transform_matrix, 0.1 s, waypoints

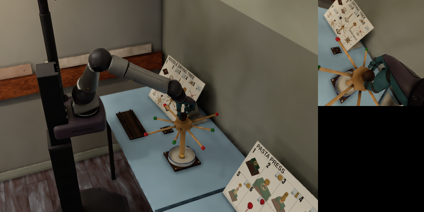R 521 -196 1059, 0 -1 -100, 82 58 -1, 43, tips 15 18 124, 24 76 126, 6 76 126, -10 40 66, -21 39 60. Base. Camera -46 -1614 2115, 25 80 -55, 95 -30 0
matrix: -0.576 0.817 -0.003 0.521 0.817 0.576 -0.010 -0.196 -0.007 -0.008 -1.000 1.059; gripper: 0.043; thumb: 0.015 0.018 0.124; index: 0.024 0.076 0.126; middle: 0.006 0.076 0.126; ring: -0.010 0.040 0.066; little: -0.021 0.039 0.060
base: 0.000 0.000 0.000

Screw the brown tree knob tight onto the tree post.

matrix: -0.849 0.528 -0.004 0.520 0.528 0.849 -0.002 -0.198 0.002 -0.004 -1.000 1.058; thumb: 0.015 0.017 0.124; middle: 0.006 0.077 0.126; ring: -0.010 0.040 0.065; little: -0.021 0.039 0.059
base: -0.001 -0.001 0.000
